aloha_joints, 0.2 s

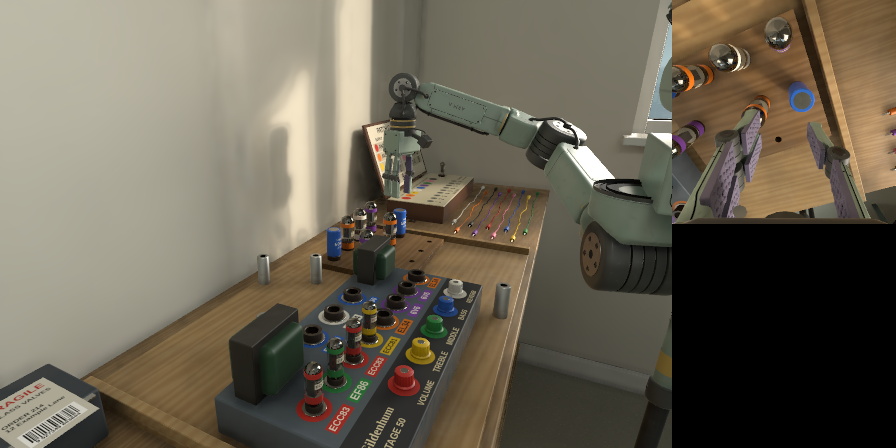R joints 73 107 -74 81 -74 108 -146, 695 -275 170, 0 1 -100, -36 -93 -1, 48. Torso joints 608. Base. Camera 339 727 432, 45 -83 -32, -88 -47 -1
[1.277, 1.873, -1.283, 1.405, -1.298, 1.891, -2.554, 0.40, 0.608, 0.000, 0.000, 0.000]

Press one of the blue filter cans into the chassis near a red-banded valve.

[1.273, 1.850, -1.315, 1.359, -1.344, 1.867, -2.601, 0.40, 0.608, 0.000, 0.000, 0.000]
